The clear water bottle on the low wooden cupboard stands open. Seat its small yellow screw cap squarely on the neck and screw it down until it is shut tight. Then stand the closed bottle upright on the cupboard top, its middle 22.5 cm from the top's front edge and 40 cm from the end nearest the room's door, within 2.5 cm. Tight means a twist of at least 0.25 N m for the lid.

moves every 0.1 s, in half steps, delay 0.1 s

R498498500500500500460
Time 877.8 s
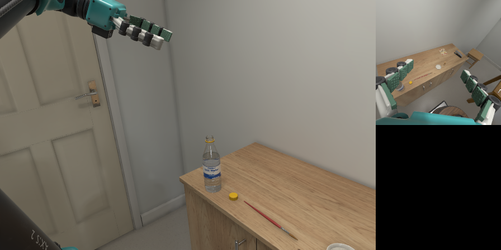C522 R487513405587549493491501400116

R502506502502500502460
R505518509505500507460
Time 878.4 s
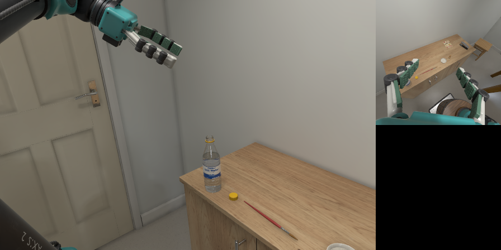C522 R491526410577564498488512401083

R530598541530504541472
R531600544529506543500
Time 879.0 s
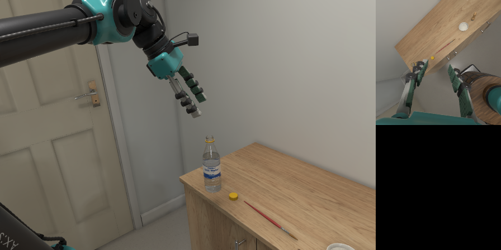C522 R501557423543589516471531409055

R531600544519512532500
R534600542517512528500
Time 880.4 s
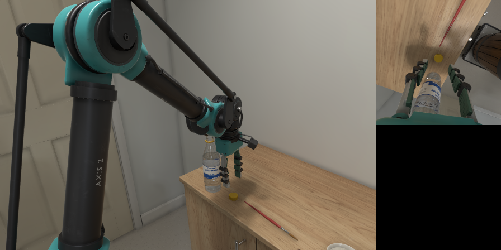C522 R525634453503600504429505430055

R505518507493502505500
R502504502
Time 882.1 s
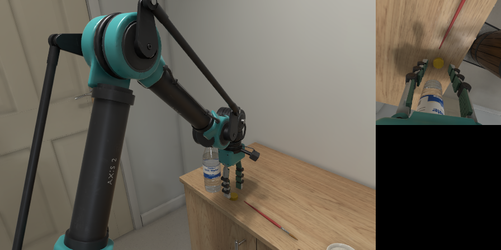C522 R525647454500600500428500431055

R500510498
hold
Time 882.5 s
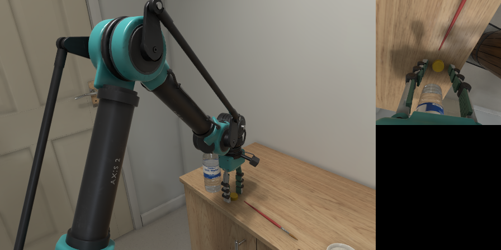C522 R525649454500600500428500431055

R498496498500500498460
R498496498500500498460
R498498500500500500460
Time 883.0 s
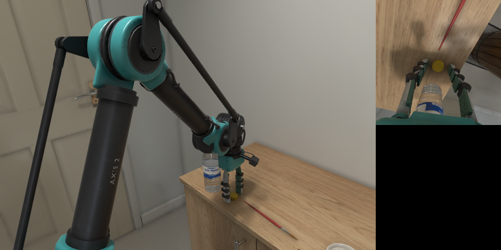C522 R525649454500600500428500431055

R500496498500500500460
R500496498500500500460
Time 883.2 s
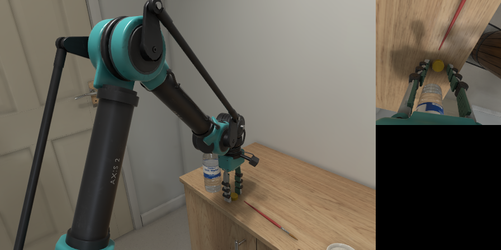C522 R525649454500600500428500431035

hold
hold
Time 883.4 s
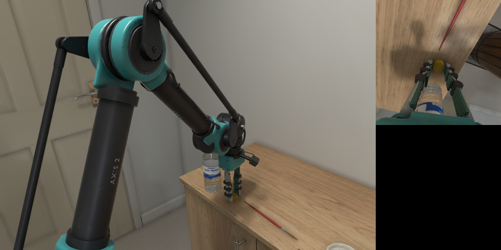C522 R525649454500600500428500431031

hold
R498490500502498500500
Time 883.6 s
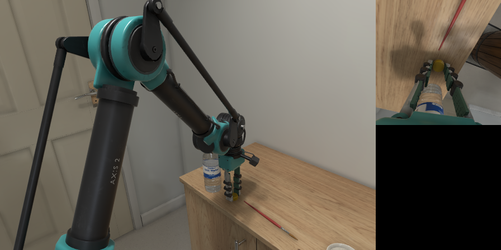C522 R525649454500600500428500431030

R498478500502492500500
R498456498500484500500
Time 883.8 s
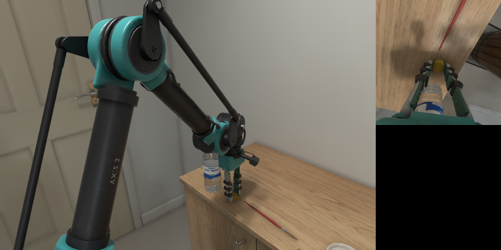C522 R525648454500600500429500430030

R500434498500478500500
R500416498500472500500
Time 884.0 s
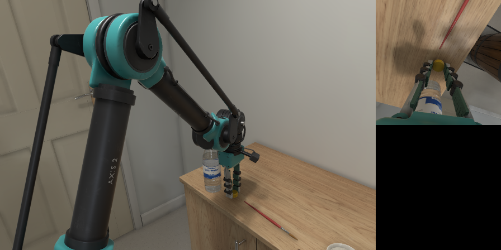C522 R525642454500600500434500425030

R500400498500464498500
R498390500500460498500
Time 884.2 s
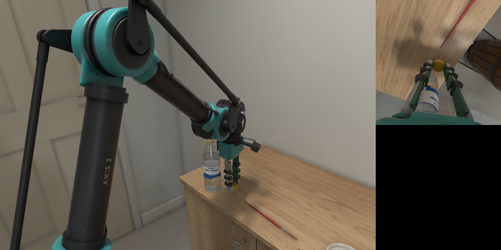C522 R525632454500600500443500418030

R498388500500460500500
R498388498500462500500
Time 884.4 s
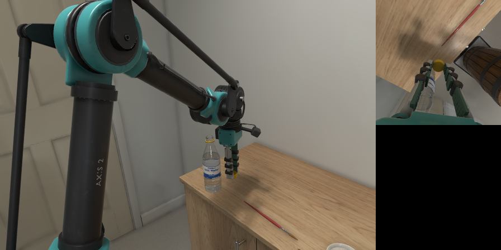C522 R525620454500600500457500410030

R500388498500462500500
R496390504500456500500
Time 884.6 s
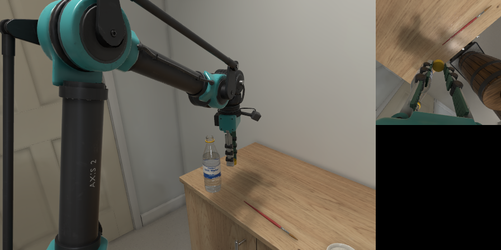C522 R525611454500600500467500406030

R489392511502450500500
R475408527502440500500
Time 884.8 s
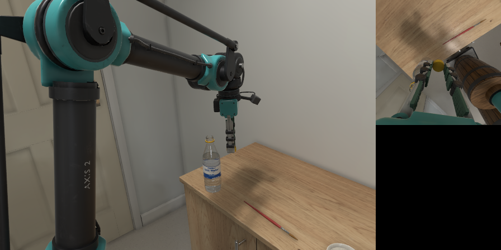C522 R525596454500600500487500401030

R454436551500428498500
R442470566500428498500
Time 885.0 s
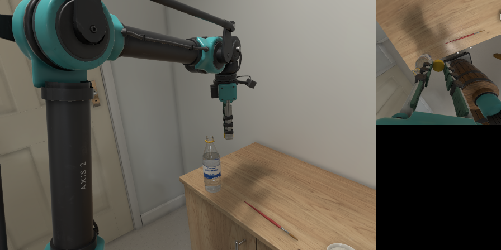C522 R521587458500600500512500401030

R443498564500438500500
R456516550502456502500
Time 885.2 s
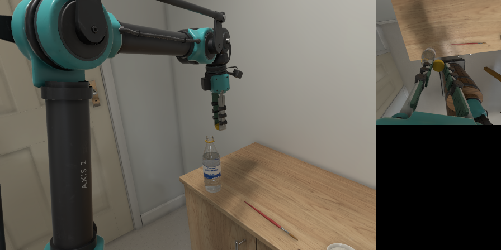C522 R516585464501600500532499405030

R473522529502474502500
R487516513502486500500
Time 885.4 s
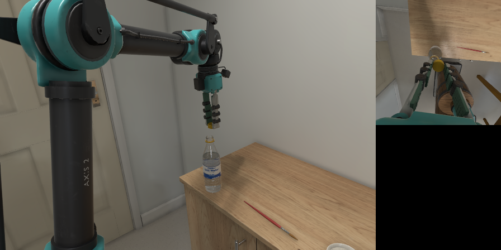C522 R511588471501600500550500414030

hold
R498498500500500500500
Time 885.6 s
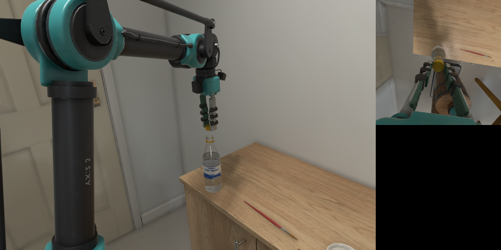C522 R510589472501600500554500416030

hold
R500498498
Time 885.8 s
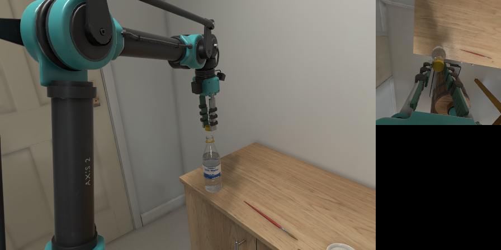C522 R510589472501600500554500416030

hold
hold
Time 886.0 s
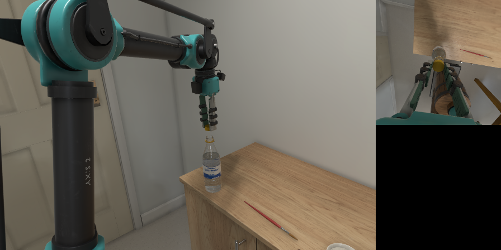C522 R510589472501600500554500416030

R500498496
hold
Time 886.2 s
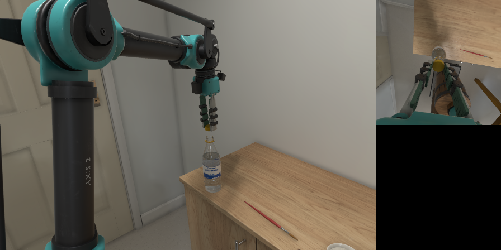C522 R510589472501600500554500416030

hold
hold
R498506496
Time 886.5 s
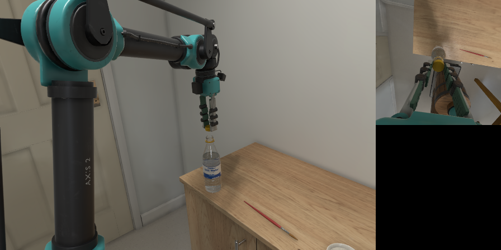C522 R510589471501600500554500416030

R497516494
R497524494
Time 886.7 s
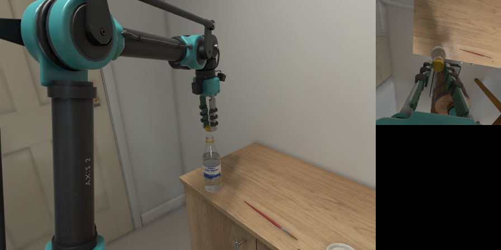C522 R510590471501600500554500416030

R497526494
R498522496
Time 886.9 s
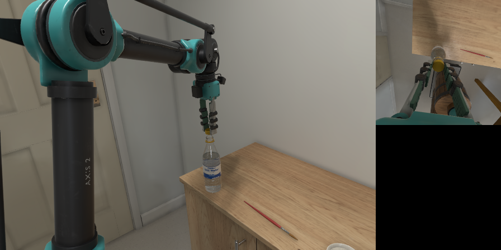C522 R510594471501600500554500416030

R498516498
R500516498
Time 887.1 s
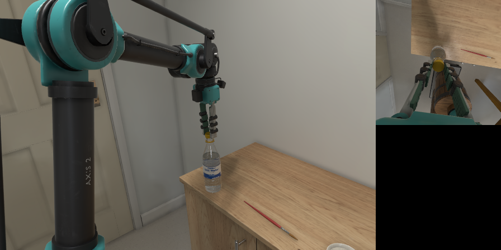C522 R509596470501600500554500416030

R500520500498502500500
R500522500498520500500
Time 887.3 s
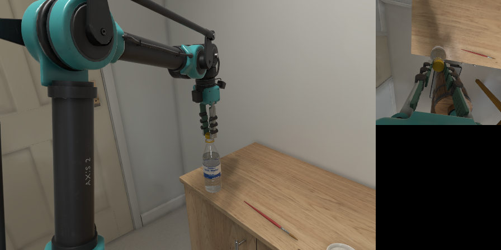C522 R509596470500600501554501416030

R500522500498542500500
R500510498498568500500
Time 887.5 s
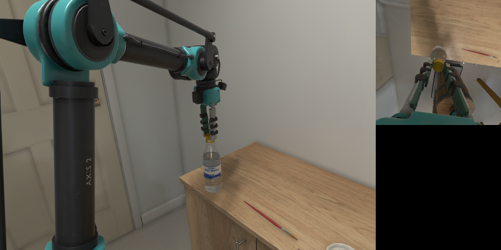C522 R509597470500600501544500410030

R500510498500592500500
R500510498500604500500
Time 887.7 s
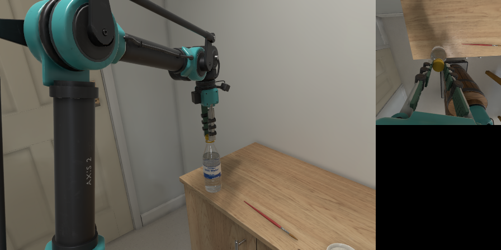C522 R509597470500600500525500403030

R500510498500606500500
R500510498500606500500
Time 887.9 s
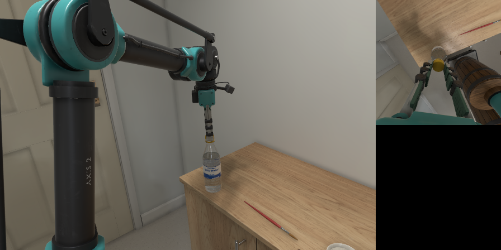C522 R509598470500600501477501403030

R500510498500606500500
R500510500500606502500
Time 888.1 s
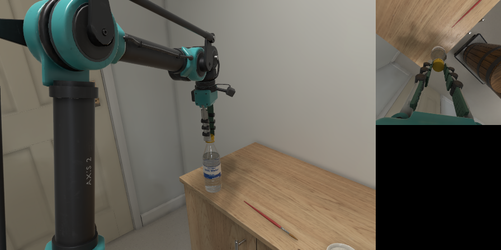C522 R509598470501600500440501420030

R500510500500608502500
R500510498500608500500
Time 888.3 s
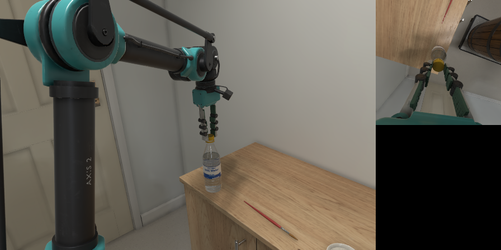C522 R509598470500600500419500441030

R500510498500606500500
R500510498500606500500
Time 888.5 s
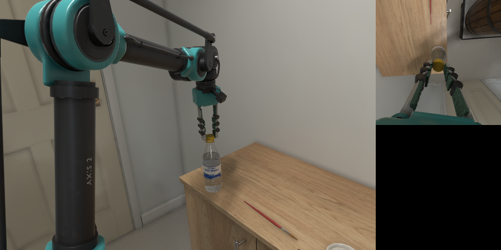C522 R509598470500600500401500488030

R500510498500608500500
R500512498500608500500
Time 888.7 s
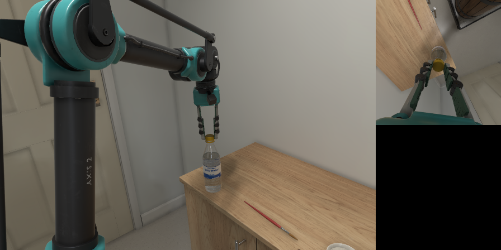C522 R509598470500600500404500528030

R500516500500606500500
R502520500500606500500
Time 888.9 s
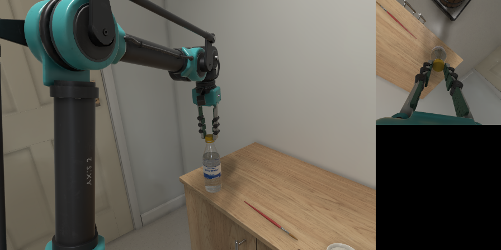C522 R509598470500600500423500564030

R502522498500608500500
R500526498502608500500
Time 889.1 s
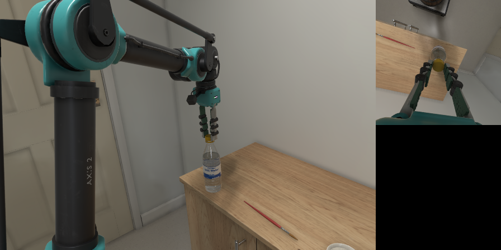C522 R509598471500600500445500584030

R500530500500606500500
R502532500500606500500
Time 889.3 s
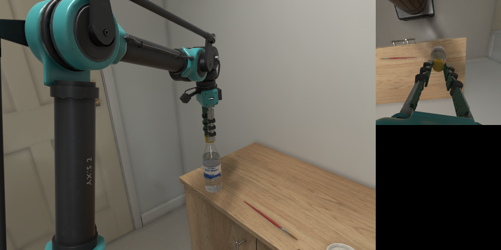C522 R509598470500600500483500599030

R502532500500608500500
R502532500500608500500
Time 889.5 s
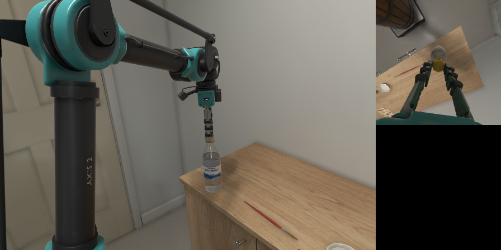C522 R509598471500600500523500597030

R502534500500606500500
R500534498500606500500
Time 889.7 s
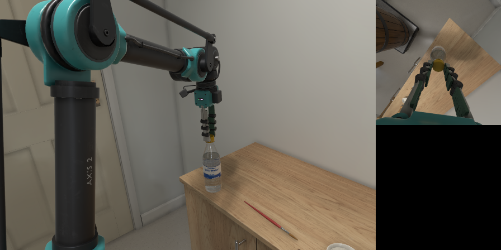C522 R509598471500600500567500574030

R502532500500602498500
R500532500500582500500
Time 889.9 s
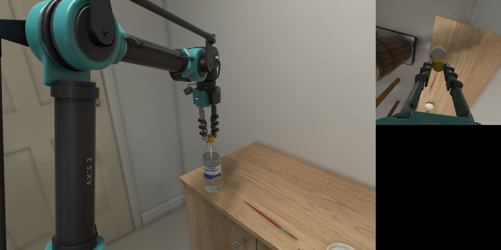C522 R509598470500600500586500551030

R500532502500558500500
R500532500500534500500
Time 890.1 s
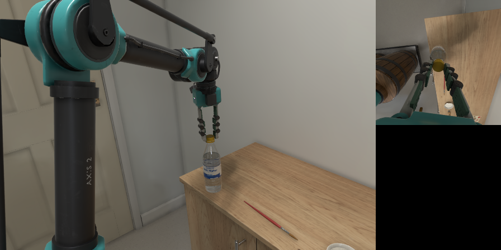C522 R510598470500600500597500523030

hold
hold
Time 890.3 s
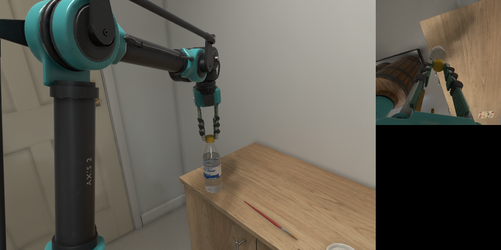C522 R509598470500600500600500509030

R502520502
R502506502
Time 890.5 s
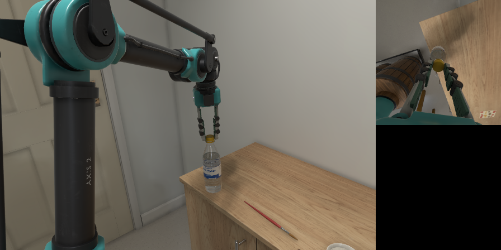C522 R509598470500600500600500509030

R502482500
R506456499
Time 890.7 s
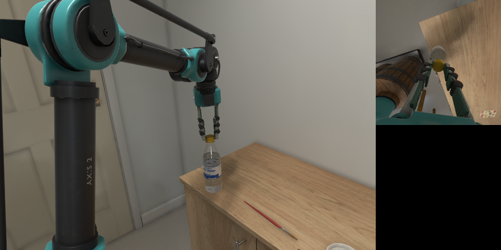C522 R510598471500600500600500508030

R525440489
R551442477
